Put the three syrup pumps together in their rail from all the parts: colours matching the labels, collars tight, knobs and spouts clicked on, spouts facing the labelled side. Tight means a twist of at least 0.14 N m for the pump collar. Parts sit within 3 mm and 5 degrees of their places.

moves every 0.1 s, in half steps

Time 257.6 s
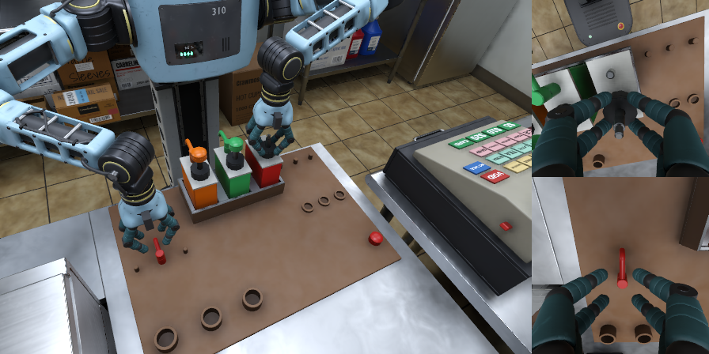C548 R457653340503600494589500546028t518478631i519522631m481522631r481478631e383589368 L516632393499600500599501512016t519515629i519483630m481482630r481517630e570556444

L501508503500626500500t499487494m500522490
L501508503498634499500t499487495i500525489r500475489
L501508503498636499500m500521491
L501508503498638499500e505522494
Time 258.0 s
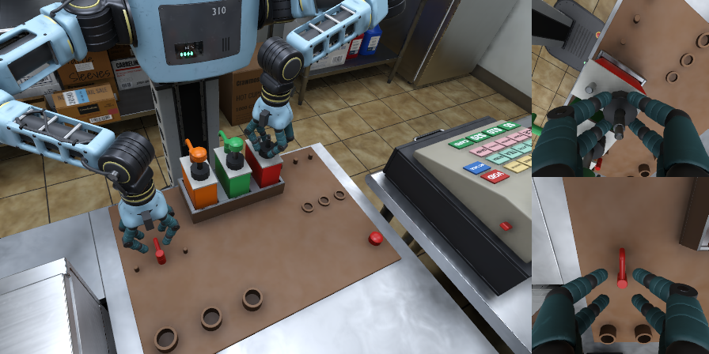C548 R457653340503600494589500546028t518478631i519522631m481522631r481478631e383589368 L516632393499600500581501441017t519515629i519483630m481482630r481518630e571560444

L501508503500638500500e505516496
L501508503500638500500
L501508503500638500500
L501508503498638499500t499488495i500524489r500476489
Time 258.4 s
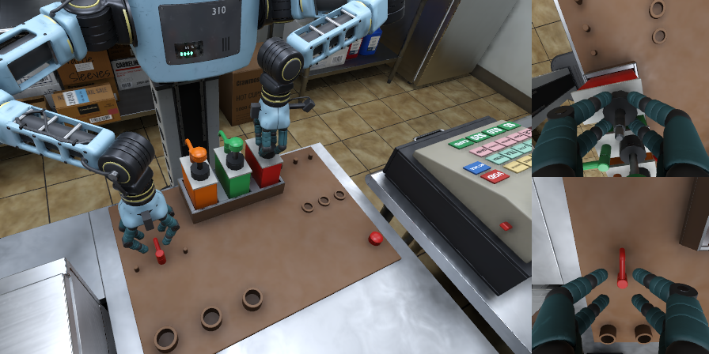C548 R457653340503600494589500546028t518478631i519522631m481522631r481478631e383589368 L516632393499600501513501401017t519515629i519483630m481482630r481518630e572563443

L501508503497638501500
L501508503497636501500
L501508503499636502500
L501508503500638500500e504516497
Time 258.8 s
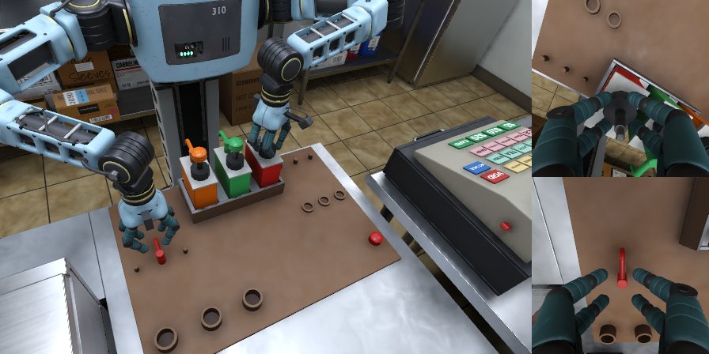C548 R457653340503600494589500546028t518478631i519522631m481522631r481478631e383589368 L516632393499600500446500416017t519515629i519483630m481482630r481518630e573567443

L501508503500638500500e502514496
L501508503497638501500e503514499
L501508503497638501500e504516500
L503508504499638502500
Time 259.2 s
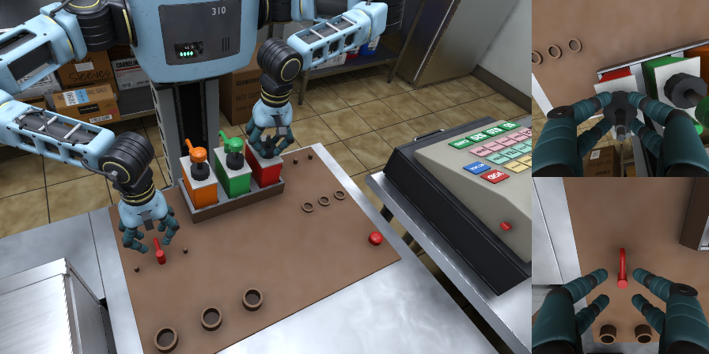C548 R457653340503600494589500546028t518478631i519522631m481522631r481478631e383589368 L516632393499600500402500481017t519515629i519483630m481482630r481518630e574568443

L503508504500638500500
L501508503500636500500
L503508504499636502500
L503508504499638502500t499487495i500525489r500475489e503514499
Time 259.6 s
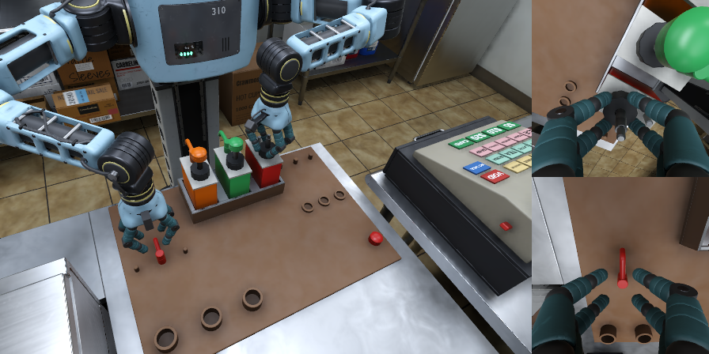C548 R457653340503600494589500546028t518478631i519522631m481522631r481478631e383589368 L516632393500600500418500557017t519515629i519483630m481482630r481518630e574571442

L503508504499638502500e501512498
L501508503500638500500
L501508503500638500500
L503508504500638500500
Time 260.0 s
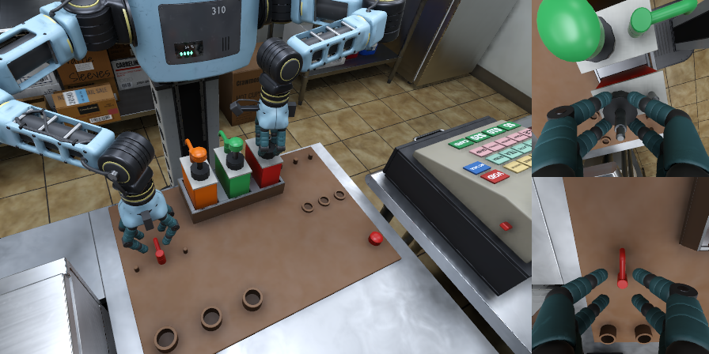C548 R457653340503600494589500546028t518478631i519522631m481522631r481478631e383589368 L516632393500600500495500600017t519515629i519483630m481482630r481518630e574572442

L503508504499628502500
L502508501500614500500t499488495i500524489
L502508501500584500500
L502506501500550500500
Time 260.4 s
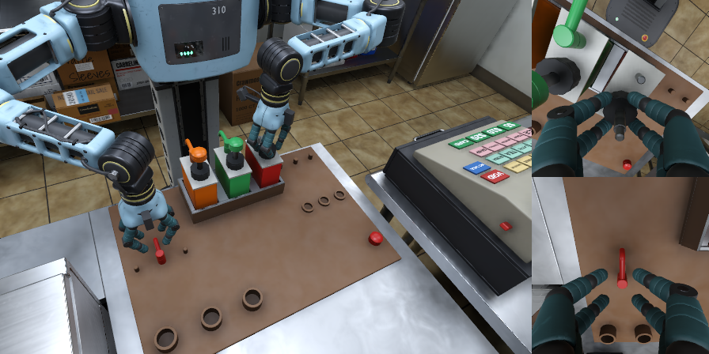C548 R457653340503600494589500546028t518478631i519522631m481522631r481478631e383589368 L516633393499600500558501581017t519516629i519483630m481482630r481518630e575575442

hold
hold
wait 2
Lt500494498i500512496m500511497r500487496
L501504503t500501500i500499500m500501500r500501500
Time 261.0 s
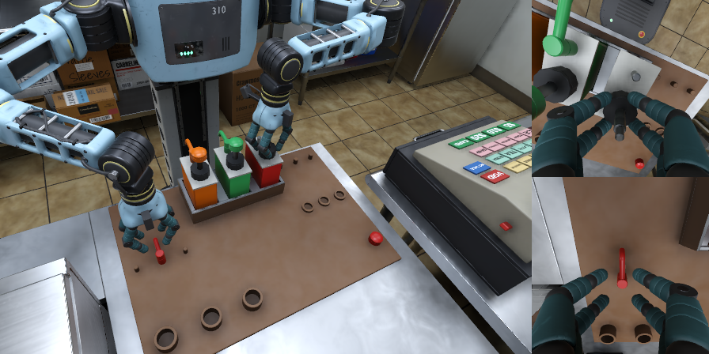C548 R457653340503600494589500546028t518478631i519522631m481522631r481478631e383589368 L516633393499600500565501576017t519516629i519483630m481482630r481518630e575575442

L504502502t500502500i500498500m500498500r500502500e501494503
L504500502t500504500i500496500m500496500r500504500
L504496502t499508500i500492500m500492500r500507500
L503494504500496500500t499511501i500491500m500490500r500509500
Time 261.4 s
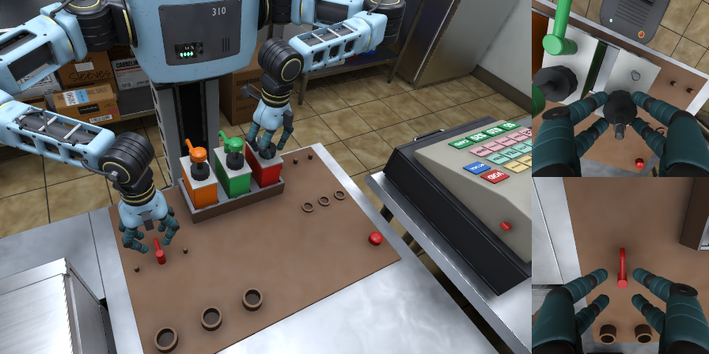C548 R457653340503600494589500546028t518478631i519522631m481522631r481478631e383589368 L516632393499600500566501575030t519523630i519476630m481476630r481524631e575574443

L503494504500472500500t499509501m500492500r500506500
L501496503500442500500t500504501i500497500m500497501
L499498502500408500500t500500501m500500501
L499498502502386501500
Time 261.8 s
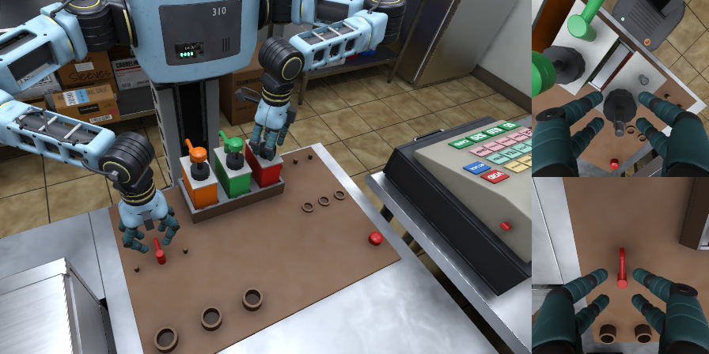C548 R457653340503600494589500546028t518478631i519522631m481522631r481478631e383589368 L516632393499600500533500594041t519528631i519472630m481471631r481528631e575573443

L501498503502372501500e496490498
L501500503502368501500i500500501
L501500503500366500500
L501500503500366500500e497486501
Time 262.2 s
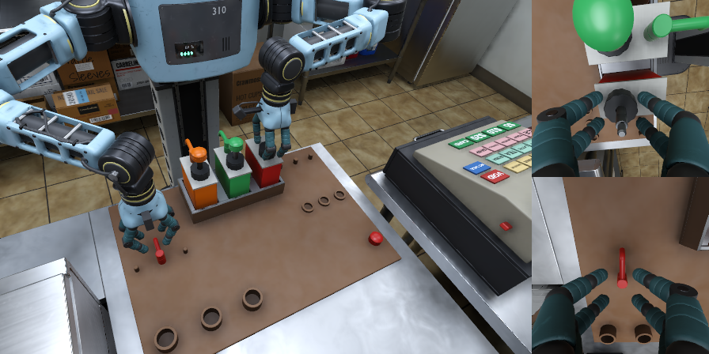C548 R457653340503600494589500546028t518478631i519522631m481522631r481478631e383589368 L516632393499600500457499590040t519528631i519472631m481472631r481528631e575572443

L501498503500366500500
L501498503500366500500
L501500503500364500500
L499500502502364501500e496486500
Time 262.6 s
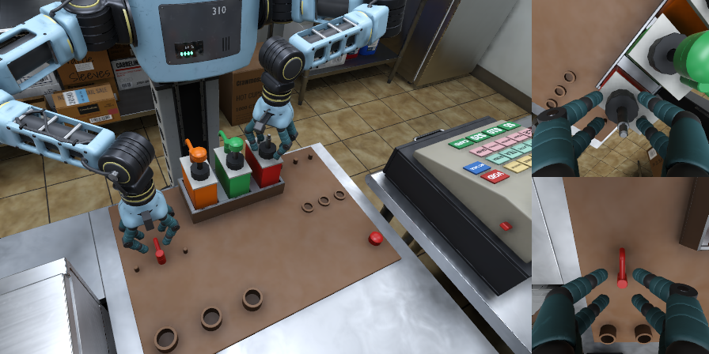C548 R457653340503600494589500546028t518478631i519522631m481522631r481478631e383589368 L516632393499600500405499531040t519528631i519472631m481472631r481528631e574569443

L498500504502366501500
L500500504503366499500
L501498503501366498500
L501498503501366498500
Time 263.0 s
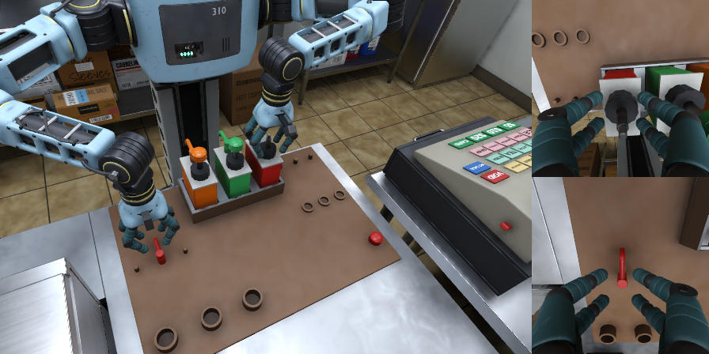C548 R457653340503600494589500546028t518478631i519522631m481522631r481478631e383589368 L516632393499600500412500453040t519528631i519472631m481472631r481528631e574567443

L499498502500366500500e494484499
L499498502500366500500
L501500503500366500500
L501500503502366501500e493480501
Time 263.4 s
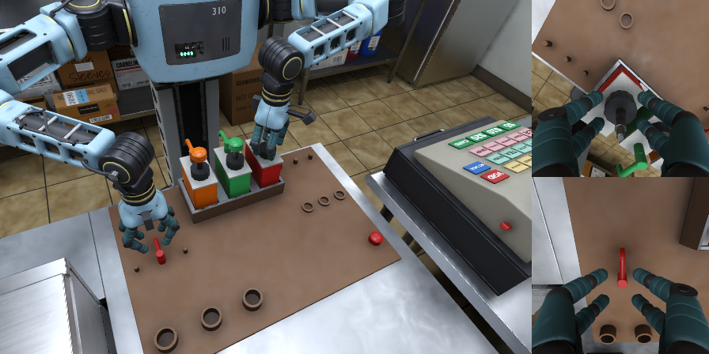C548 R457653340503600494589500546028t518478631i519522631m481522631r481478631e383589368 L516632393499600500473500404040t519528631i519472631m481472631r481528631e573564444

L501500503502366501500
L501500503502364501500
L501498503501364498500
L501498503501366498500
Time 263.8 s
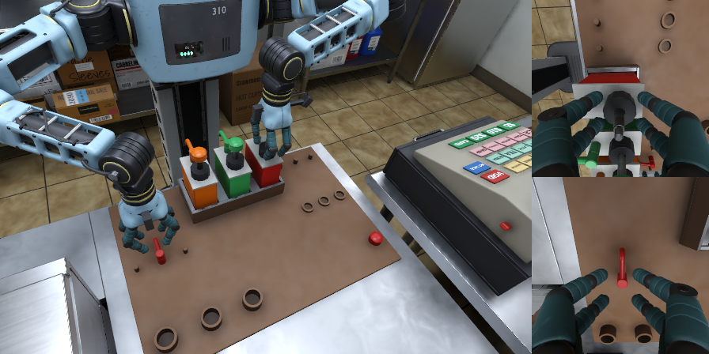C548 R457653340503600494589500546028t518478631i519522631m481522631r481478631e383589368 L516632393499600500551500414040t519528631i519472631m481472631r481528631e572561444

L499498502502366501500
L499500502502366501500e488478501
L501500503502366501500
L501500503500368500500t500494500i500507500m500506500r500495501
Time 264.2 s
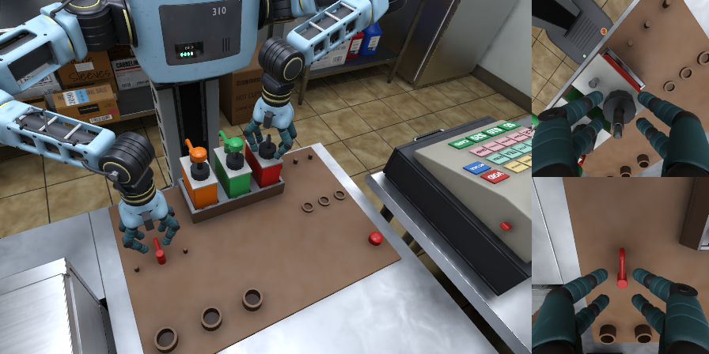C548 R457653340503600494589500546028t518478631i519522631m481522631r481478631e383589368 L516632393499600500597501476040t519528631i519472631m481472631r481528631e570557444

L501502503500380500500i500511500m500511500r500489500
L501506503500400500500t500494500i500506500m500505500r500490500
L500508504502436501500t500494500i500506500m500505500r500495500
L501508503t500497499i500505499m500505499r500497499
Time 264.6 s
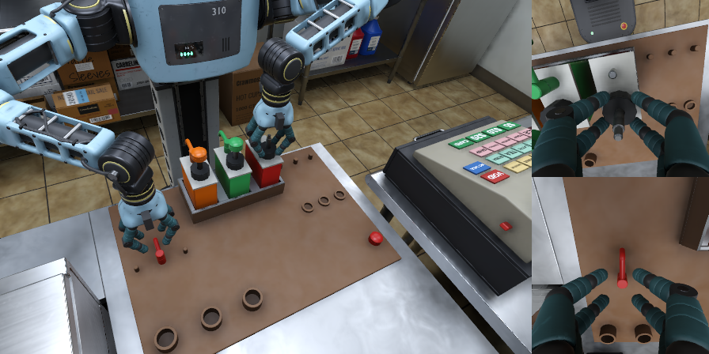C548 R457653340503600494589500546028t518478631i519522631m481522631r481478631e383589368 L516632393499600500595501530023t519520631i519480631m481479631r481520631e569555445

L501508503t500491496i500516494m500517494r500485494
Lt500486494i500524490m500524490r500477490
Lt500485494i500524489m500525489r500475489
L501506503501506498500t500484493i500528486m500528486r500472486
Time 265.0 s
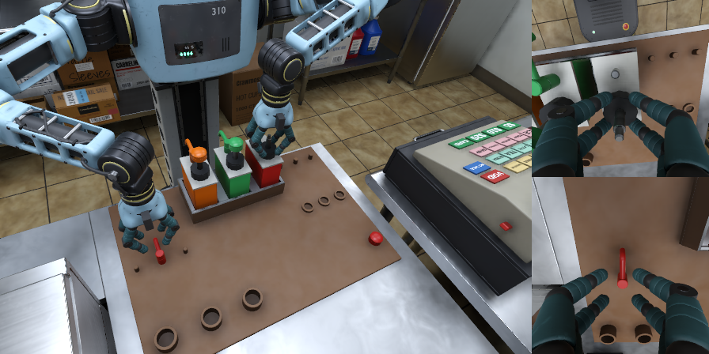C548 R457653340503600494589500546028t518478631i519522631m481522631r481478631e383589368 L516633393499600500595501532018t519517630i519483630m481482630r481518630e569555444

L503506504501530498500t500484493m500528486r500471486
L503506504500560500500
L503506504500594500500t499485494i500528485r500471485
L503508504500618500500m500528486e509520496
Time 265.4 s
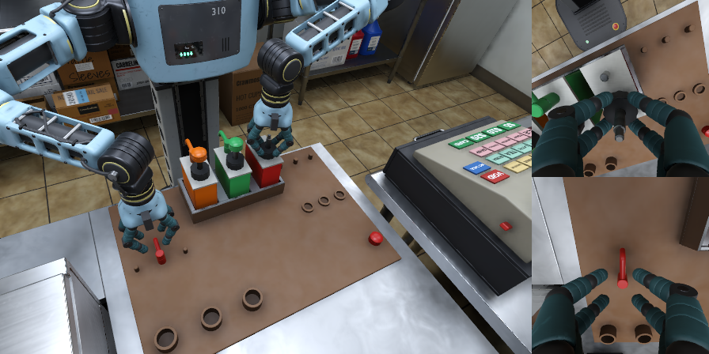C548 R457653340503600494589500546028t518478631i519522631m481522631r481478631e383589368 L516633393499600500600501495016t520516629i519484630m481483630r481518630e570556444

L503508504500630500500e507520495
L501508503500636500500
L501508503498636499500
L503506504498638499500
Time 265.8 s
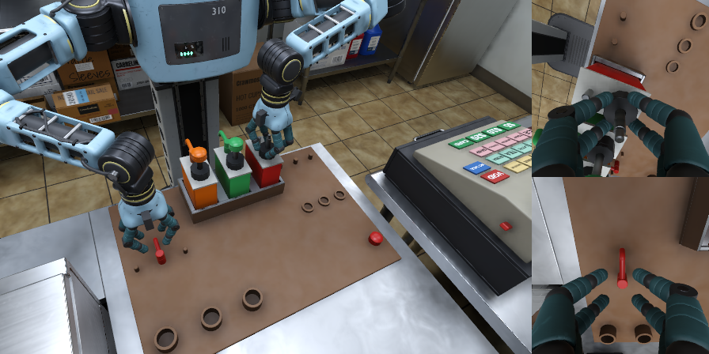C548 R457653340503600494589500546028t518478631i519522631m481522631r481478631e383589368 L516633393499600500574501433016t520516629i519484630m481483630r481518630e571559444

L503508504500638500500
L501508503500638500500
L501508503500636500500e506520497
L501508503499636502500e505516498
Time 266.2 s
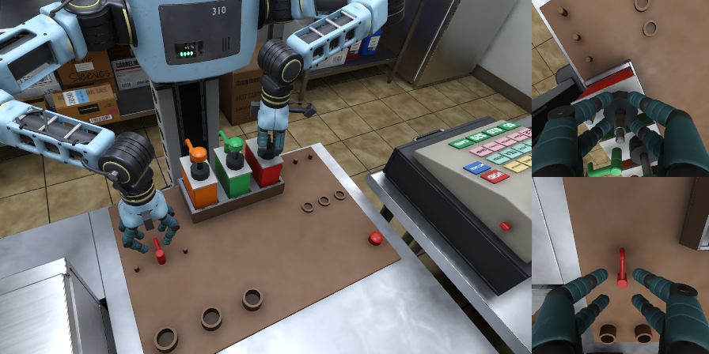C548 R457653340503600494589500546028t518478631i519522631m481522631r481478631e383589368 L516633393499600500493500400015t520516629i519484630m481483630r481518630e572563443

L501508503500638500500
L501508503498638499500
L501508503497638501500
L501508503499638502500
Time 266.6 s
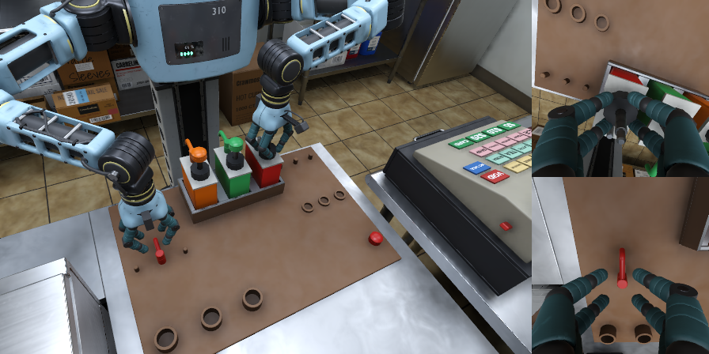C548 R457653340503600494589500546028t518478631i519522631m481522631r481478631e383589368 L516633393499600500423500436015t520516629i519484630m481483630r481518630e573566443

L501508503500638500500
L501508503500638500500e502514496
L500508504497636501500e503512499
L502508505499636502500t499486495i501527486m501528486r501471485
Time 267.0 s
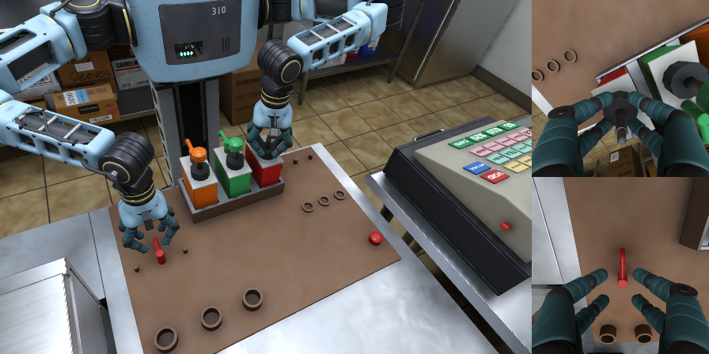C548 R457653340503600494589500546028t518478631i519522631m481522631r481478631e383589368 L516633393500600500401499511015t520516629i519484630m481483630r481518630e573568443

L502508505499638502500
L503508504500638500500
L502508505500638500500i501527486m501527486r501471485
L503508504500638500500t499487495i501526487m501526487r501472486e503514499
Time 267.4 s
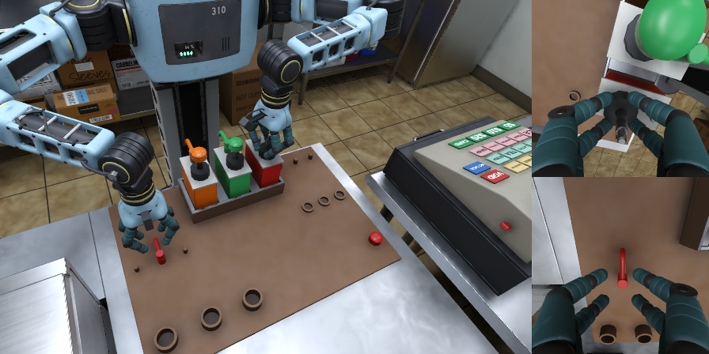C548 R457653340503600494589500546028t518478631i519522631m481522631r481478631e383589368 L516633393500600500431500573016t520516629i519484630m481483630r481518630e574571442

L503508504499638502500e501514498
L503508504499636502500e501514498
L503508504499636502500i501525487m501526487r501473486e503514499
L503508504500634500500i501525487m501525487r501473486e503512499
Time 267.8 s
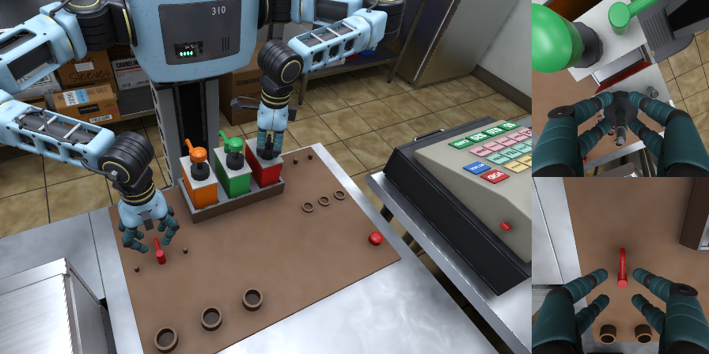C548 R457653340503600494589500546028t518478631i519522631m481522631r481478631e383589368 L516633393499600500515500599016t520516629i519484630m481483630r481518630e575572443

L503508504500622500500i501525487m501525487r501473486
L503508504500602500500i501525487m501525487r501473486
L503506504500568500500i501525487m501526487r501473486
Li501526487m501526487r501472486
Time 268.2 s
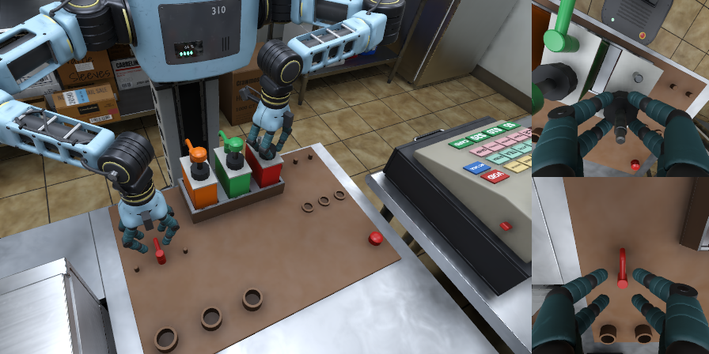C548 R457653340503600494589500546028t518478631i519522631m481522631r481478631e383589368 L516633393499600500564500577016t520516629i519484630m481483630r481518630e575573442

Li501526487m501526487r501472486
Li501526487m501526487r501472486
Li501526487m501526487r501473486
Li501525487m501526487r501473486
R503504504 Lt499494498i501513495m501514495r501485495
R503514504 Lt500499500i500500501m500499500r500499500
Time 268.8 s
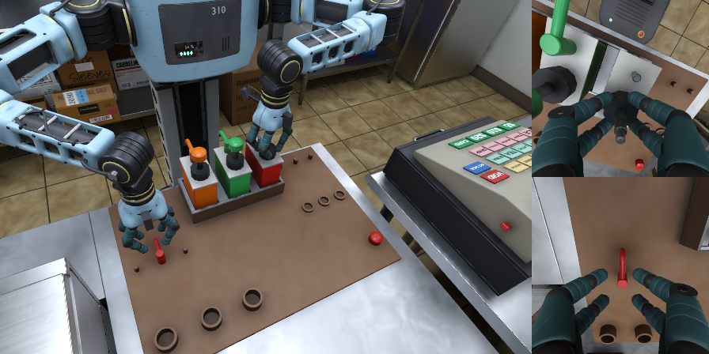C548 R457653340503600494589500546028t518478631i519522631m481522631r481478631e383589368 L516633393500600500566500576016t520516629i519484630m481483630r481518630e575574442

R504526505 L503502504t500502500i500498500m500498500r500502500
R505536503 L503498504t500504500i500497500m500497500r500504500
R504540505 L504494502t500509501i500492500m500493500r500508500
R503538504 L504490502t499511501i500490500m500492500r500509500
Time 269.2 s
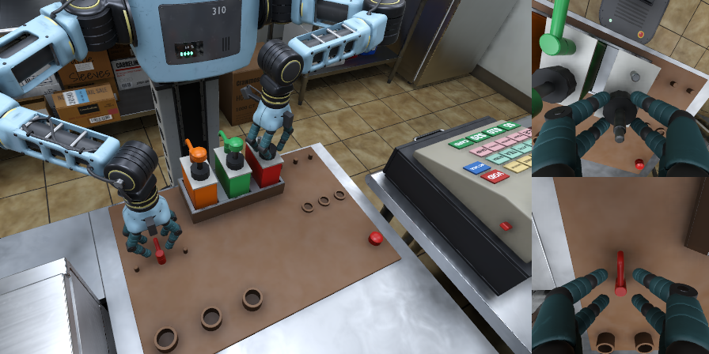C548 R458659340503600494589500546028t518478631i519522631m481522631r481478631e384591368 L516633393499600500566500575026t520521630i519479630m481478630r481522630e575573442

R501532503t500506500i500495500m500495500r500505500 L503490504500486500500t499507501i500490500
R500524504 L500492504500458500500t499503501i500496501m500497501r500503501
R501516503t500506500i500495500m500495500r500505500 L501496503500424500500r500500501
Rt500504500i500495500m500495500r500505500 L499498502500394500500e499488502
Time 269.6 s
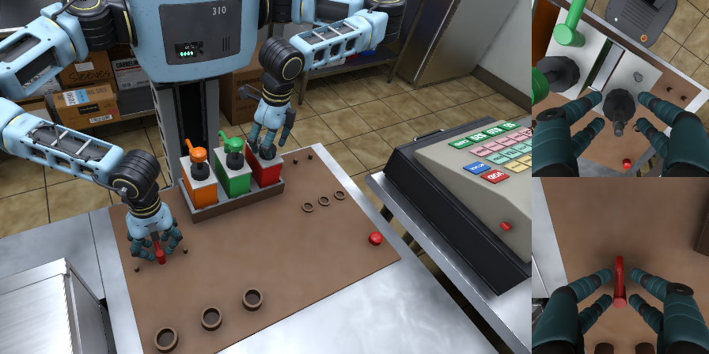C548 R458663340503600494589500546020t518483631i519519631m481519631r481481631e385593368 L516632393499600500554500584041t519528631i519471631m481472631r481529631e575573443

R499502502t500504499i500495499m500495499r500505499 L501500503500376500500i500501500
Rt500511496i500484494m500484494r500516494 L501500503500370500500
Rt500516492i500476488m500475488r500525488 L499498502500366500500
Rt500512494i500482491m500478489r500522489 L501500503500366500500e497488501
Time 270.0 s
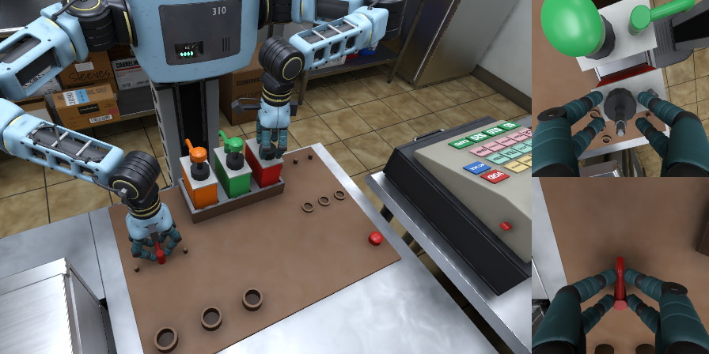C548 R458664340503600494589500546004t518490629i519510629m481514631r481486631e385593368 L516632393499600500476500597040t519528631i519472631m481472631r481528631e574571443

Rt500496502i500504502m500499501r500501501 L501500503502366501500
Rt500495503i500505503 L501500503500366500500
Rt501495503 L499498502500366500500
R501496503t501497501 L498500504500366500500e496484500
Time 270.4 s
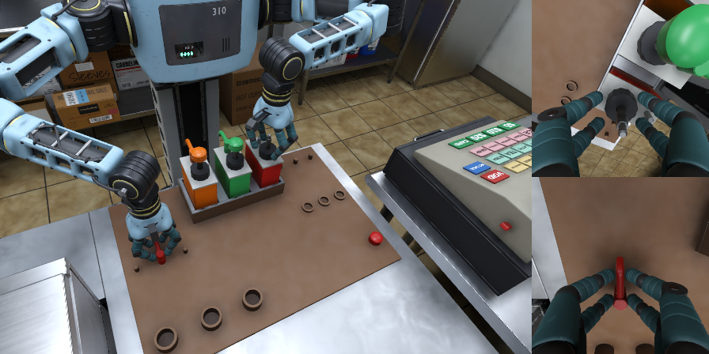C548 R458664340503600494589500546011t518486631i519513631m481516632r481484632e385593368 L516632393499600500419499558040t519528631i519472631m481472631r481528631e574569443

R501492503t500500499i500500499m500497499r500503499 L501500503502366501500
R501482503i500499499 L501498503500364500500
R501472503r500504498 L501498503500364500500
R499466502t500501500m500496498 L500498504501366498500e494482499
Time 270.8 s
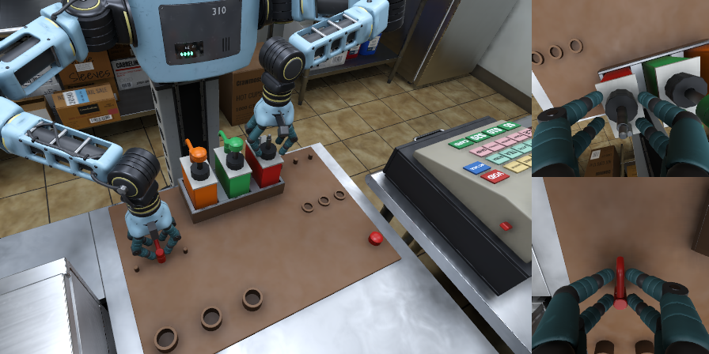C548 R458661340503600494589500546012t519486631i519514631m481516632r481484632e384592368 L516632393499600500404499471040t519528631i519472631m481472631r481528631e574566444

R499464502r500504498 L498500504502366501500
R499468502r500505499 L499500502502366501500
R501476503m500496498 L499500502500366500500e493482501
Rm500495498 L501498503501366498500
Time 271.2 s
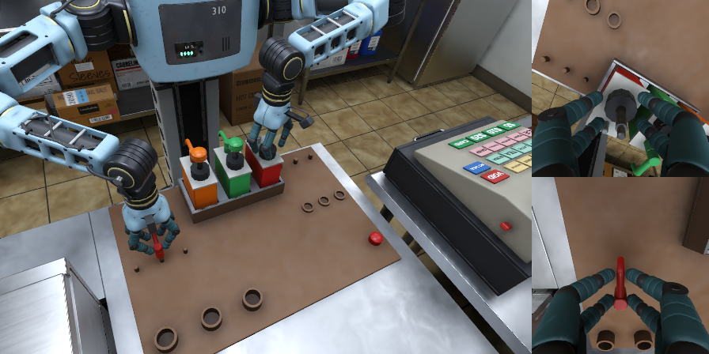C548 R458656340503600493589500546011t519486631i519514631m481515631r481485632e384590368 L516632393499600500454500411040t519528631i519472631m481472631r481528631e573563444

Rr500505498 L501500503501366498500
Rr500506498 L501498503502364501500
Rm500494498 L501500503502364501500e490478502
L501498503502366501500
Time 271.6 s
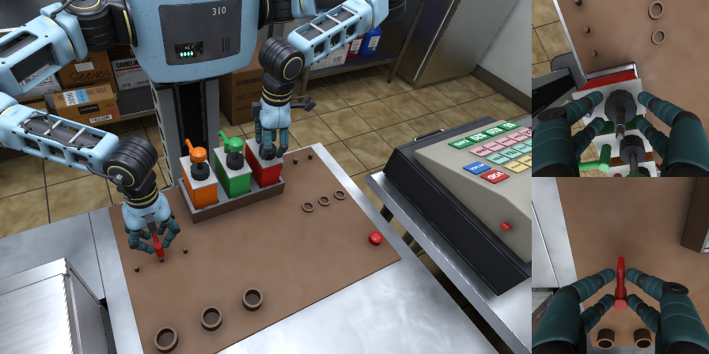C548 R458655340503600494589500546011t519486631i519514631m481515631r481485632e384590368 L516632393499600500523500403040t519528631i519472631m481472631r481528631e572560444

R499498502r500506498 L501500503501366498500
Rm500493498 L499498502500366500500
Rr500507498 L499498502500366500500
L501500503502366501500
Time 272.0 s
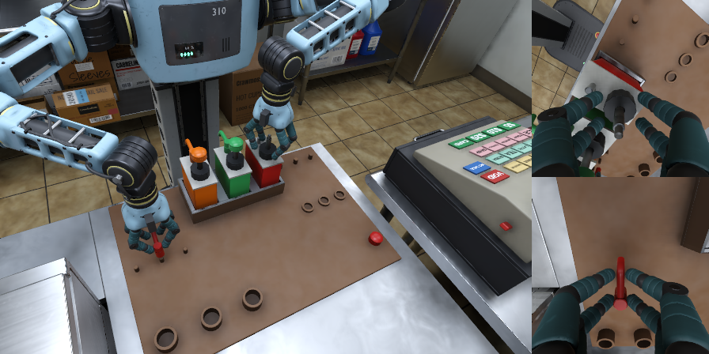C548 R458655340503600494589500546011t519486631i519514631m481515631r481485632e384591368 L516632393499600500586500449040t519528631i519472631m481472631r481528631e570556445

Rm500493498r500507497 L501502503502374501500t500490500i500511500m500510500r500495500e487476500
L501506503502388501500
Rm500492498 L501510503500418500500t500495500i500506500m500505500r500495500
Rr500507497 L501512503500452500500t500497500i500504500m500501500r500495500
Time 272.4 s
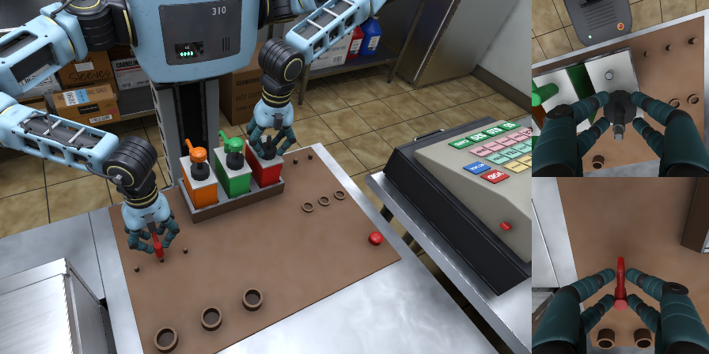C548 R458655340503600494589500546011t519486631i519514631m481515631r481485631e384590368 L516633393499600500597501524023t519520631i519480631m481479631r481523631e568552445

Rr500508497 L501512503t500499500i500500499r500495500
Rm500492497 Lt500496499i500507498m500507498r500494498
Rm500491497 Lt500489496i500517493m500519493r500484494
Lt500483493i500526489m500528488r500475489
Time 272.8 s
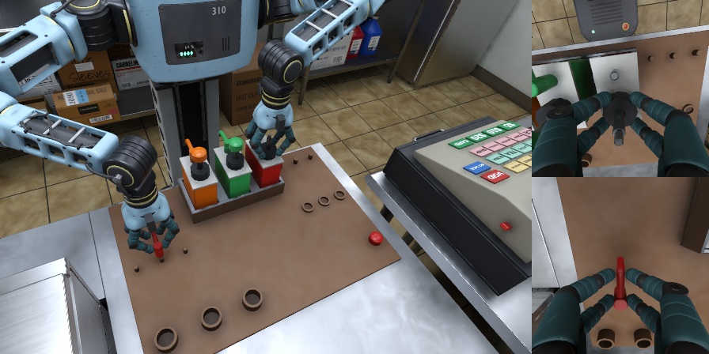C548 R457655340503600494589500546011t519486631i519514631m481515632r481485631e384590368 L516634393499600500594501533020t519518631i519482630m481480631r481520631e567552444

Rr500509497 L501504503500518500500t500483493i500526488m500528488r500475489
L501504503500546500500i500525489m500526488
L503504504500578500500m500525489
L503504504498606499500t499485494i500523490m500524489r500476490
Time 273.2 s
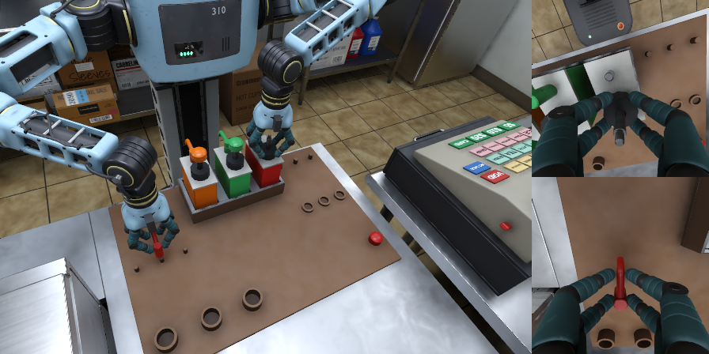C548 R457655340503600494589500546011t519486631i519514631m481515632r481485631e384590368 L516634393499600500598501518017t519517630i519484630m481482630r481519630e568553444

Rm500490496 L503504504498624499500r500477490
Rr500510497 L501504503498634499500
L501504503500636500500i500522490m500523490
L501504503500638500500e507522495
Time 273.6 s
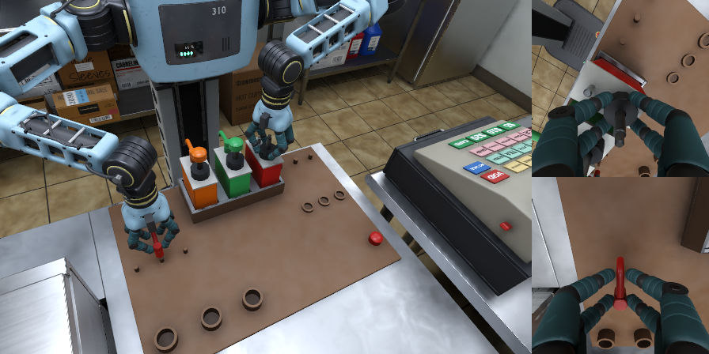C548 R458655340503600494589500546011t519486631i519514631m481514631r481485631e384590368 L516634393499600500581501441017t519517630i519484630m481482630r481519630e570558444

L501504503498638499500t499486494
Rm500490496r500511497 L501504503498638499500r500478491
L501504503497636501500
Rr500511496 L501504503497636501500t499485494i500523490m500524489r500476490
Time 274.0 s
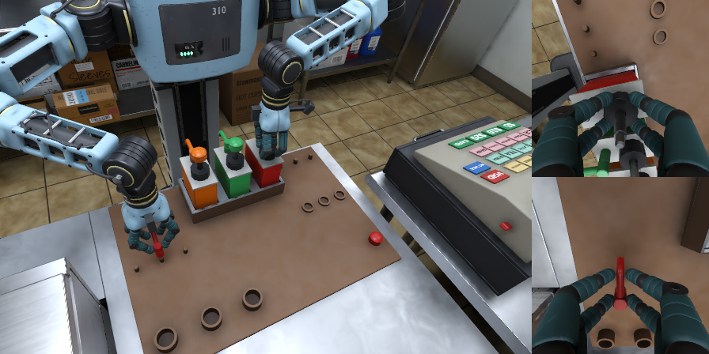C548 R458655340503600494589500546011t519486631i519514631m481514631r481485632e384590368 L516634393499600501514501401017t519517630i519484630m481482630r481520630e572561443

L501504503497628501500t499484493i500524489m500525488r500475489e505516498
L501504503498614499500
Rm500489496r500511496 L501504503498586499500
L501504503500552500500i500525488r500474488
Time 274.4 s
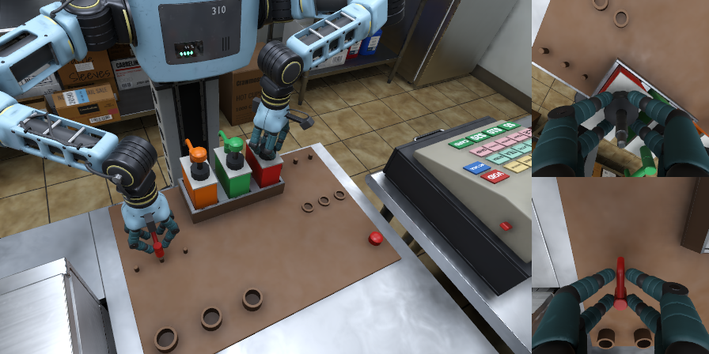C548 R457655340503600494589500546011t519486631i519514631m481515631r481485632e384590368 L516634393499600500450500413016t521515629i519483630m481486629r481520630e572563443

Rr500512495 Li501527487m501520491
Lt496488495i501525488m501517492r501476489
Lt496489496i501523490m501515494r501478491
Lt496490497i501522491m501513495r501479492
